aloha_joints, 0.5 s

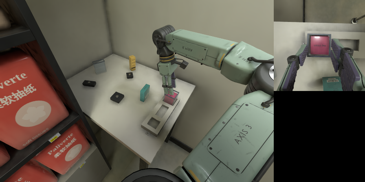R joints 41 114 -93 96 -73 103 160, 716 4 110, -9 -31 -95, -96 29 0, 49. Torso joints 618. Base. Head 18 45. Camera 234 25 531, 68 22 -70, 31 -95 0
[0.715, 1.981, -1.616, 1.678, -1.278, 1.798, 2.789, 0.41, 0.618, 0.000, 0.000, 0.000, 0.318, 0.777]

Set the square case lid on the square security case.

[0.533, 1.992, -1.586, 1.722, -1.360, 1.785, 2.513, 0.63, 0.619, 0.000, 0.000, 0.000, 0.319, 0.776]
